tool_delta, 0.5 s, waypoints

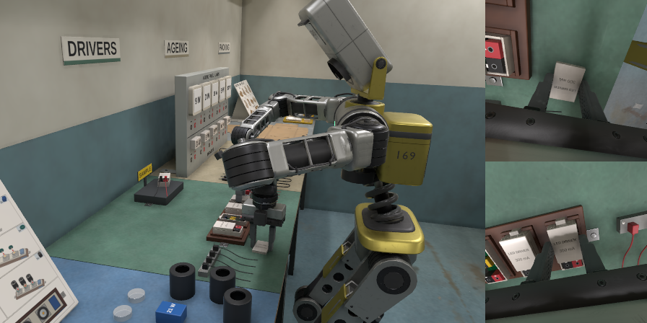R 11 498 1229, 1 100 1, 21 -1 98, 39. L 73 530 958, 0 100 0, 95 0 -31, 39. Base. Camera 545, 1 29 96, 100 -4 0

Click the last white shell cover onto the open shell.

R500500497500499499519 L500500496500500500490 B500500500
